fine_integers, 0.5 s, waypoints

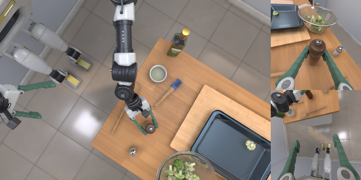R 411 -140 315, 32 27 -91, 5 -96 -27, 124. L 821 -26 122, 74 -35 -57, -43 -90 0, 44. Camera 706 25 1019, -4 7 -100, 84 54 0
41110,-14029,31454,-28230,-11,-4744,12400,82125,-2562,12227,25575,-5738,13334,4446

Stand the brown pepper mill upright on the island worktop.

41087,-14009,31460,-28225,-17,-4746,12400,82078,-2480,11477,25566,-5761,13327,6760
